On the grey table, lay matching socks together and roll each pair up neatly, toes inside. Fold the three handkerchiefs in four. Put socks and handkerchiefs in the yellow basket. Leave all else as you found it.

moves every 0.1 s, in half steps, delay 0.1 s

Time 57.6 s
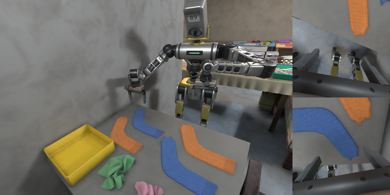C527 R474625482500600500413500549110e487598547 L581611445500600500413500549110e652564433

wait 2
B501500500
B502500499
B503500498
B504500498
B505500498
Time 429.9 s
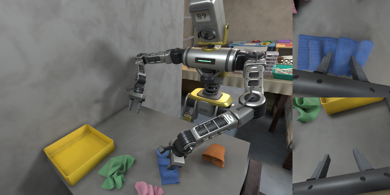C527 R469626449469586461422500563060e486560540 L515653369468591524507477597043e598577368

L498496500486496503500
L500498500492496501497
hold
L500500498500500500497
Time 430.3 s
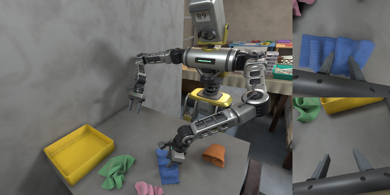C527 R469626449469586461422500563060e486560540 L515652369466593515504486599037e600574366

hold
L500500500500500500497
hold
L498500500498500500497
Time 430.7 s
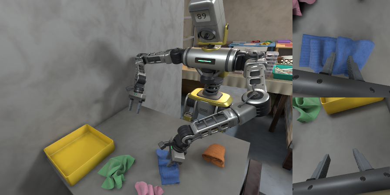C527 R469626449469586461422500563060e486560540 L515652369466593515504486599031e600574366

hold
L500500500500500500497
hold
L500502500500500500497
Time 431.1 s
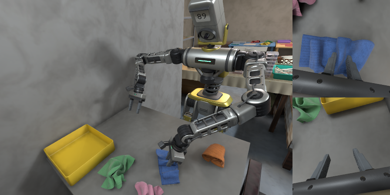C527 R469626449469586461422500563060e486560540 L515652369466593514504486599025e600574366

hold
L500502500500500500497
hold
L500500498500500500497
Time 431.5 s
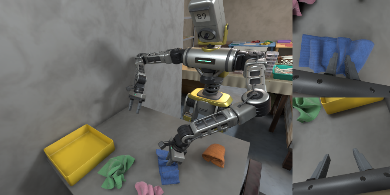C527 R469626449469586461422500563060e486560540 L515652369466593514504486599019e600574366

hold
L500500500500500500497
L500502500
L500502500500500500497
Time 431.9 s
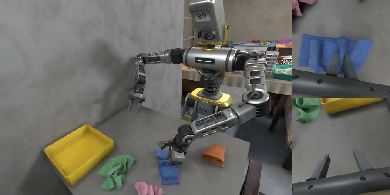C527 R469626449469586461422500563060e486560540 L515652369466593514504486599014e600574366

hold
L500500500500500500497
hold
L500500500500500500497
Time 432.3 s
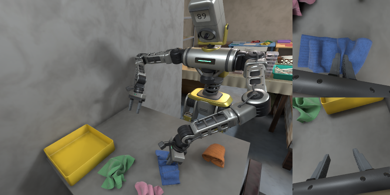C527 R469626449469586461422500563060e486560540 L515652369466593515504486599008e600574366

hold
hold
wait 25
R500500500500498500476
R504500496500496500500 L500498500498502500500
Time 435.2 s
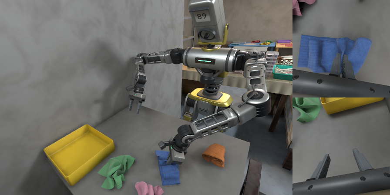C527 R469626449469586461422500563060e486560540 L515652369466593515504486599007e600574366

R509500495500492500500 L500490500496502502500
R517500488500484500500 L502480504494504501500
R526500484500476500500 L503472506494508501500
R530500481500474500500 L503470508492508501500e505472490
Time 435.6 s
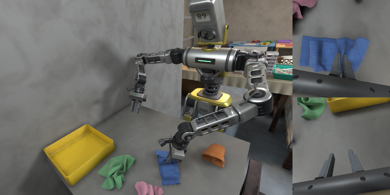C527 R470626447471586459418500557036e486560540 L515650369466593513506489599007e601572365

R530500481500474500500 L503470508492508501500e505468490
R528500483500474500500 L505472511492508499500e505474492
R526500482500474500500 L507476511492508499500
R526500480500474500500 L507476511492508501500
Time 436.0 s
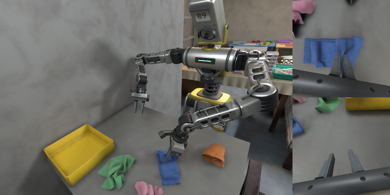C527 R478626443481586454407500538036e485561539 L516643371466594509513495599007e602566363

R526500480500474500500 L507482513492510501500
R524500480500474500500 L507484513492514501500
R524500482498474500500 L507486515492516503500
R524500480496474500500 L509486515492516503500
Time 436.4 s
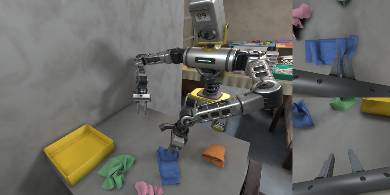C527 R483626439490586451402500519036e484561536 L517639374466594506521502598007e603563362

R524500480496474500500 L508488517492518503500
R524502482498474498500 L508490517492520503500
R524502482498474498500 L510490519491518505500
R524502480496474500500 L512488521491518505500
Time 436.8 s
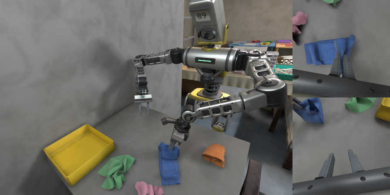C527 R488626435501585448400501500036e484562534 L519637378464593504534509594007e605561361

R524502482496474500500 L512490521492518503500
R522502484496474500500 L512492521492520503500e504484496
R522502482496474500500 L512494523492518503500
R522502482496474500500 L514492523491518505500
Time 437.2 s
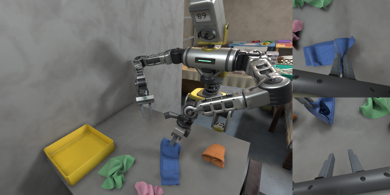C527 R493626431512584447402501480036e482564531 L522635382461592503546516587006e607558360

R522502482496474500500 L516494526491518505500
R522502482498474500500 L515496528492520503500
R520502484498476500500e494502479 L513498527492518503500
R515500487498482500500e494496481 L510498519494514503500
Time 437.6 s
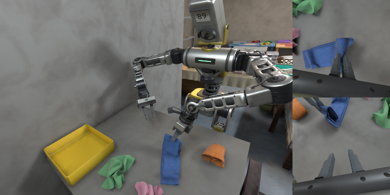C527 R497627428521583448407500464036e481565527 L525633387459591503555522580006e609557359

R511502493498488500500e497500490 L507500513496508502500
R504500496
hold
hold
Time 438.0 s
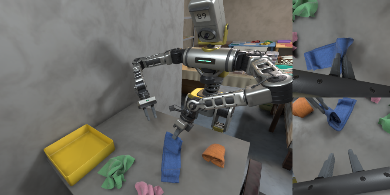C527 R500627426526582449411500455036e481566524 L526633390458591502560526576006e609556359

R500500500
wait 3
R499500494500496500514 L503500506498502502500
R497500488502492502500 L507502515498504502500
R494500477504484502500 L514504525496508504500
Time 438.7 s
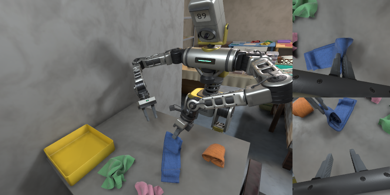C527 R499627425527582449412500453050e480566523 L527633391457590502560527575006e609556359

R495500467506478503500 L519506536493510505500
R496500461506476505500 L522508542493512507500
R500500462506474505500 L522508544493512505500
R504500462506474505500 L520508544493512505500
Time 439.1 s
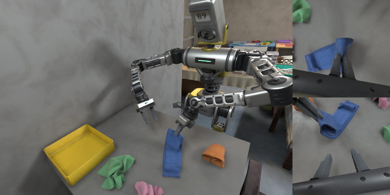C527 R498627418532585457420500440050e479567514 L531635399454589501564532569006e610558359

R506500462504474504500 L518510544493510505500
R510500463504474504500 L520512544493508505500
R512502463504476504500 L520512544496508504500e489518507
R516504461504476504500 L520512546498506504500e487516507
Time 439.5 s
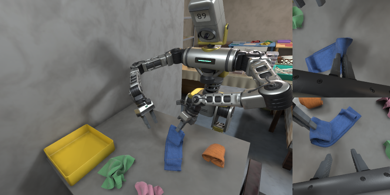C527 R500627410537587467434500425050e479568501 L535637408450587500567538563006e609563360

R518508462503474506500 L520512546498506504500
R522512460503474506500 L520514546498506502500
R524512458504474504500 L520516546498506502500
R528514457504474504500 L519518548498504502500
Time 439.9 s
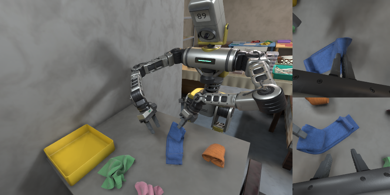C527 R504629401539589477449500414050e481570487 L539640418449586501569540560006e606567362

R530514459502476504500e524500436 L518518544498504502500
R525512468502482504500 L513512533498504502500
R516508481500490504500 L508508521
R507504493500496502500 L503504510
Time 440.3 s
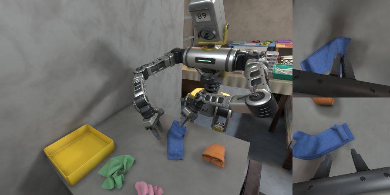C527 R510632394540590485464500407050e486570474 L542643426447585501570542558006e603574365

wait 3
R500500500
hold
hold
R508502497500498500500
R519506492500494502500
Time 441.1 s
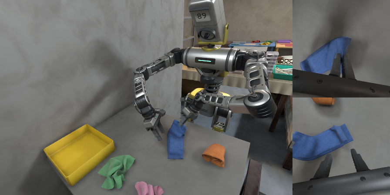C527 R510632393539591485464500407050e487570473 L542643427448585501570542558006e603575365

R536512485502490504500
R546520480501486506500
R548526481501484506500
R544528482501484506500
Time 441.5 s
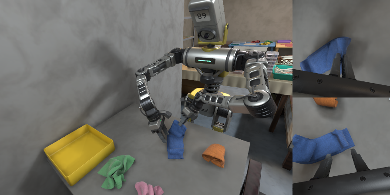C527 R516634391538591488470500405050e490571468 L542643427448585501570542558006e603575365

R536530485501484506500
R527534489501484506500
R519538494502488504500
R515542495500492502500
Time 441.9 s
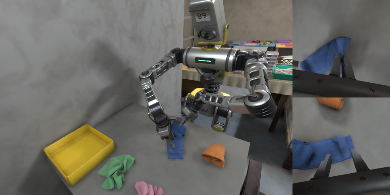C527 R525640387535593493481500402050e496574460 L542643427448585501570542558006e603575365

R510546497e517516488
R506548497
R502538498
R500526500
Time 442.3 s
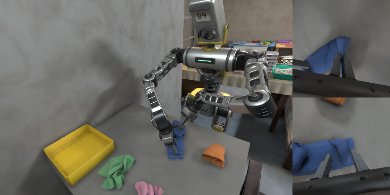C527 R527650386534594495487500401050e501578457 L542643427448585501570542558006e603575365

R500512500
hold
hold
hold
R500500500
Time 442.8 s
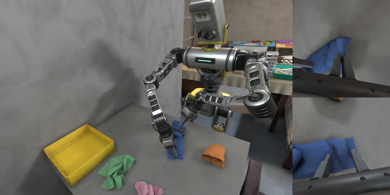C527 R528654386534594495486500401050e502580457 L542643427448585501570542558006e603575365

R500502500
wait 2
R500502500
hold
R500502500
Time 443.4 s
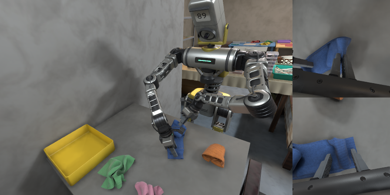C527 R528655386534594495486500401050e502580457 L542643427448585501570542558006e603575365

R500502500
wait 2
R500502500500500500496
hold
R500500500500500500496
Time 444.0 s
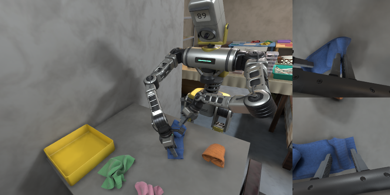C527 R528655386534594495486500401046e502580457 L542643427448585501570542558006e603575365

hold
R500500500500500500496
hold
R500502500500500500496
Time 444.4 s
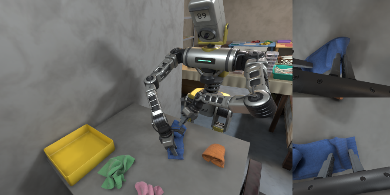C527 R528655386534594495486500401038e502580457 L542643427448585501570542558006e603575365

hold
R500502500500500500496
hold
R500502500500500502496
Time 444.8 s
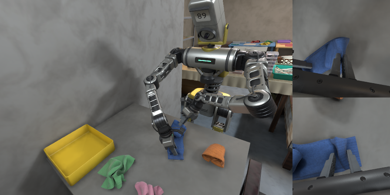C527 R528655386534594495486500401030e503581457 L542643427448585501570542558006e603575365

hold
R500500498500500500496
hold
R500502500500500500496
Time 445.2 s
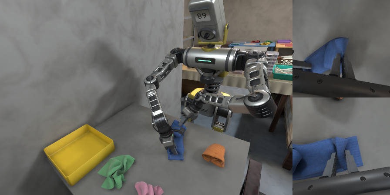C527 R528655386534594496486500401022e503580457 L542643427448585501570542558006e603575365

R500502500
R500502500500500500496
hold
R500502500500500500496
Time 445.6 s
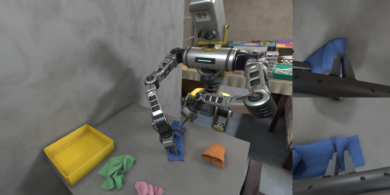C527 R528655386534594496486500401014e503580457 L542643427448585501570542558006e603575365

hold
R500502498498500500497
hold
R500502500500500500497
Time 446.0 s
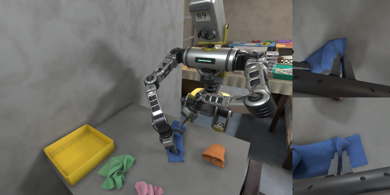C527 R528655386534594495486500401006e503580457 L542643427448585501570542558006e603575365

hold
hold
hold
hold
R500500500500500500505
hold
R500502500
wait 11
R500500498500500500540
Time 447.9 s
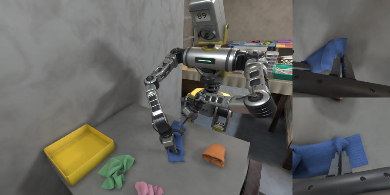C527 R528655386534594496487500401004e503581457 L542643427448585501570542558006e603575365

R498498498
R499496494
R499494492502502500500
R501492490
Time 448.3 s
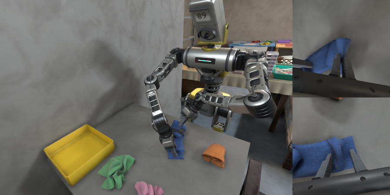C527 R527655386534594496486501401044e503580456 L542643427448585501570542558006e603575365

R499494488502500500500
R497498488
R497500488502500500500
R499502490504500500500
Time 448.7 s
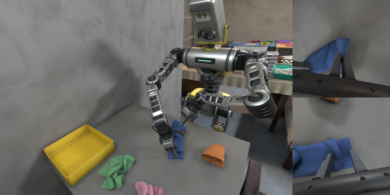C527 R527654383534594497486502401044e506580454 L542643427448585501570542558006e603575365

R501504494
R500504498
R500504500
R500504500
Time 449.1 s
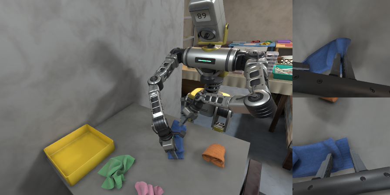C527 R527654382534594499486504401044e508580451 L542643427448585501570542558006e603575365

hold
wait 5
R500504500
hold
R500504500
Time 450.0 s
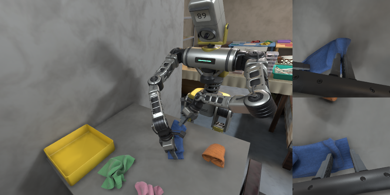C527 R527655382534594499486504401044e509580451 L542643427448585501570542558006e603575365

R500506500
hold
hold
L500500500
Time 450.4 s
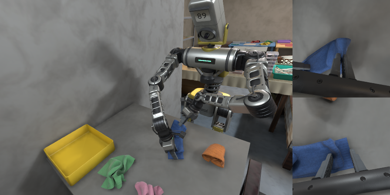C527 R527655382534594499486504401044e509580451 L542643427448585501570542558006e603575365

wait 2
R500504502500500500496
R500504504
R501504506502500498496
R501504506 L500500500
R501504506502500500496
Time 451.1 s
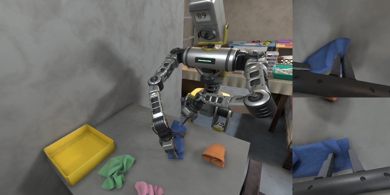C527 R527655383534594499486504401037e509580451 L542643427448585501570542558006e603575365

R501504506
R499504506502500500496
R499504506
R501504506502500500496
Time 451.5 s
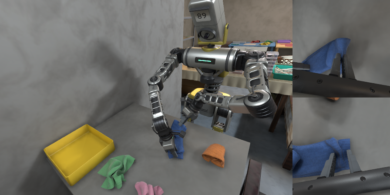C527 R527655384534594501486506401029e508580452 L542643427448585501570542558006e603575365

R501504508
R501504508502502500496
R499504508
R499504506502500498496
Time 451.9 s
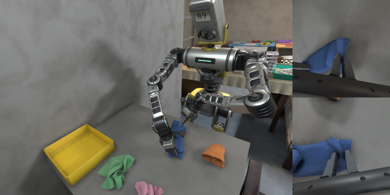C527 R528655385534594502486507401021e507580452 L542643427448585501570542558006e603575365

R499504506
R501504506502500500496
hold
R500506502502500500496
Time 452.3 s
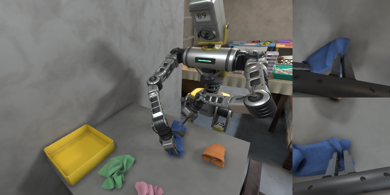C527 R528655386535594503486508401014e507581453 L542643427448585501570542558006e603575365

hold
R500506502500500500497
hold
R498504502500500500497
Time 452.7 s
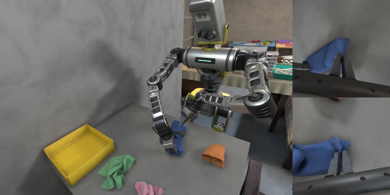C527 R528655386535594503486509401008e507581453 L542643427448585501570542558006e603575365

hold
hold
hold
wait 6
R498498500496500502500 L502494500502500500540
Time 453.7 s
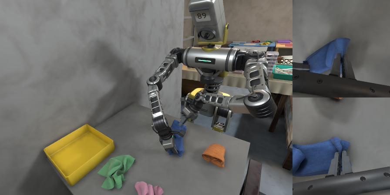C527 R528655386535594503486508401006e507581453 L542643427448585501570542558006e603575365

R496488502492500503500 L506486499506500501540
R492472501483500504505 L513472495512500499522
R488454501476498504500 L519462492518500498500
R486446501473498505500 L521460486520496500500
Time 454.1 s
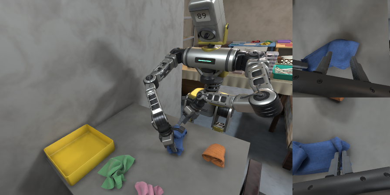C527 R527651386533594495487499401006e502579457 L544639426448585507570538560050e606573363

R482446502473500505500 L520462478520492504500
R478444502473500507500 L521462468522490506500
R472444501473498507500e459470550 L522462460523490506500
R468444499473498507500 L521464454523488506500
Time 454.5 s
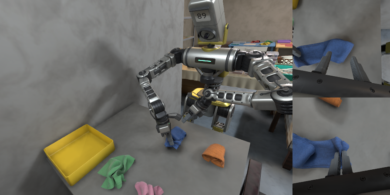C527 R522639387528593476488478403006e491575468 L549630421445582517565530570050e620567358

R468448497473500507500 L517468449522488506500
R468448495473500509500 L515474449522488506500
R471448493473500509500 L513482449521486508500
R475448489475500508500 L509492449519484510500
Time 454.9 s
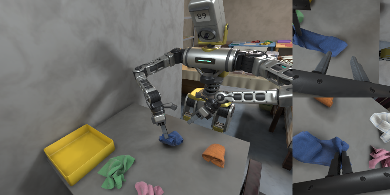C527 R516627386522588458490459409006e485570477 L553624410439575524557521579050e639560356

R477450488475500506500 L505498450517484512500
R477452486477500506500 L501500448517482512500
R479454486477500506500 L499502446519482512500
R480452482477500506500 L496502443517482514500
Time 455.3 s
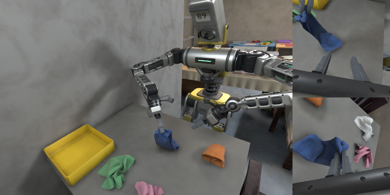C527 R511616383519580443493443418006e482567484 L554623399430566526545513588050e652559358

R480454482477500506500 L492500441517482514500
R480452482477500506500e495490514 L488500443517482512500
R480452482477500506500e494490516 L484500442515480512500
R482450480477500506500e495488514 L477500447513482513500
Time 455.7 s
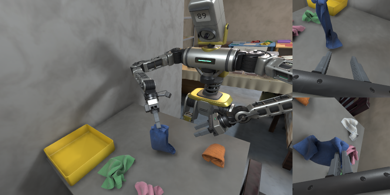C527 R506606380515570430496430429006e480566488 L551623387420556523532505595050e657558359

R484450480477502506500e497496510 L471502451509484513500
R486448481480502504500e497494508 L462504454501486514500
R488446481480502504500 L460510454492488515500
R490442479480502504500 L461516450490488515500
